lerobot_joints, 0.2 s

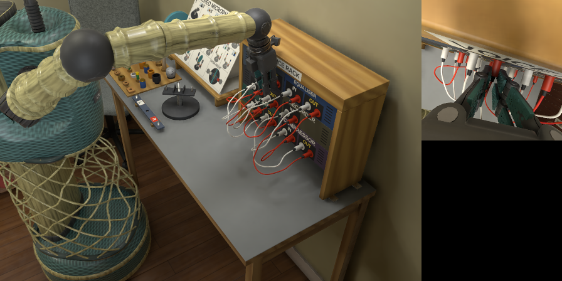R joints 133 28 54 90 -54 -65 8, 824 -76 1099, 19 16 -97, 63 -77 0, 13. Torso joints 531. Camera 833 -1210 1827, -13 75 -65, 99 15 -3
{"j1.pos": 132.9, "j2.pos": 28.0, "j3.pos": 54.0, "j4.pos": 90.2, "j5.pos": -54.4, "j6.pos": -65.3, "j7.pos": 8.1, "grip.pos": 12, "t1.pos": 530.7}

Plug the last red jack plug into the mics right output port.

{"j1.pos": 132.9, "j2.pos": 28.1, "j3.pos": 54.0, "j4.pos": 90.4, "j5.pos": -54.5, "j6.pos": -64.9, "j7.pos": 8.2, "grip.pos": 0, "t1.pos": 530.6}
